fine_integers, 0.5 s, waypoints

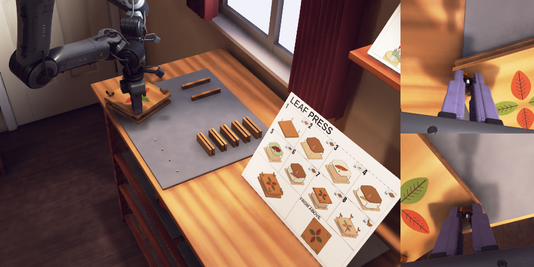R 255 -84 67, 0 0 -100, -4 -100 0, 17. L 317 97 67, 0 0 -100, -4 -100 0, 13. Base. Camera -77 -1310 1024, 32 69 -65, 91 -42 1
25482,-8409,6678,31376,-681,-2,1721,31749,9680,6658,31394,-702,63,1309,0,0,0

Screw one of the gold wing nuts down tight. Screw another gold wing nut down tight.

25414,-8305,6576,31384,-362,-12,4606,31808,9648,6536,31416,-307,15,4608,-10,5,0
